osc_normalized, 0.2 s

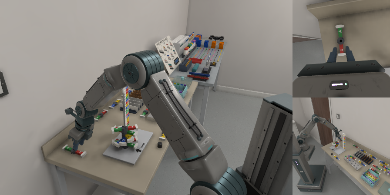R 356 -541 855, 23 -25 -94, -75 -66 0, 28. Base. Camera 392 270 1491, -37 -81 -46, -92 40 2

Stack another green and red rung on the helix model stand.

[0.005, 0.000, -0.050, 0.000, 0.000, 0.000, 0.50, 0.000, 0.000, 0.000]
